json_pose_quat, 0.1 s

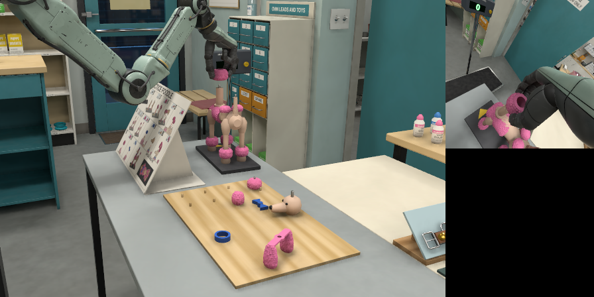R 674 305 1078, 0 -1 -100, 91 41 0, 49, tips 19 21 149, 31 89 150, 8 89 150, -13 51 67. Camera 206 -1209 1327, 29 90 -32, 95 -30 0
{"arm": {"position": [0.674, 0.305, 1.078], "rotation": [0.001, 0.542, 0.840, -0.003], "gripper": 0.049, "thumb": [0.019, 0.021, 0.149], "index": [0.031, 0.089, 0.150], "middle": [0.008, 0.089, 0.150], "ring": [-0.013, 0.051, 0.067]}}

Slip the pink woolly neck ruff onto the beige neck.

{"arm": {"position": [0.674, 0.309, 1.068], "rotation": [0.001, 0.542, 0.840, 0.001], "gripper": 0.034, "thumb": [0.021, 0.039, 0.146], "index": [0.030, 0.080, 0.149], "middle": [0.008, 0.080, 0.148]}}
